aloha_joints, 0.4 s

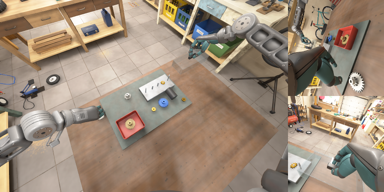R joints 104 57 -105 69 125 -58 -15, 652 -359 184, -13 28 -95, 91 41 -1, 10, tips 15 35 124, 23 60 125, 6 60 125, -10 43 56. L joints 76 88 -87 139 88 -38 -50, 403 212 94, 47 0 -88, -2 100 -1, 20, tips 15 -22 124, 15 -72 125, 7 -43 74, -10 -40 66. Torso joints 373. Base. Head -8 64. Camera 221 -8 597, 44 -6 -90, -13 -99 0
[1.324, 1.531, -1.513, 2.425, 1.528, -0.662, -0.869, 0.21, 0.015, -0.022, 0.124, 0.015, -0.072, 0.125, 0.007, -0.043, 0.074, -0.010, -0.040, 0.066, 1.806, 0.996, -1.835, 1.198, 2.184, -1.010, -0.269, 0.10, 0.015, 0.035, 0.124, 0.023, 0.060, 0.125, 0.006, 0.060, 0.125, -0.010, 0.043, 0.056, 0.373, 0.000, 0.000, 0.000, -0.135, 1.112]

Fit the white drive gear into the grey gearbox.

[1.292, 1.562, -1.530, 2.414, 1.384, -0.619, -0.729, 0.21, 0.016, -0.023, 0.124, 0.016, -0.072, 0.125, 0.007, -0.043, 0.074, -0.010, -0.040, 0.065, 1.807, 0.995, -1.835, 1.197, 2.184, -1.011, -0.269, 0.00, 0.016, 0.046, 0.120, 0.023, 0.056, 0.124, 0.006, 0.054, 0.122, -0.010, 0.043, 0.055, 0.374, 0.000, 0.000, 0.000, -0.135, 1.112]
